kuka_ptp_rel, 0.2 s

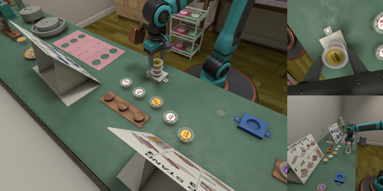R joints -19 -10 117 0 73 82, 515 155 95, 0 0 -100, 89 46 0, 58. Camera 682 761 585, -10 -65 -76, -97 22 -6

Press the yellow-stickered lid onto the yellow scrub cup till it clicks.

PTP_REL {A1 -0.01, A2 -0.15, A3 -0.52, A4 -0.01, A5 0.66, A6 0.01}
GRIP(49.4)
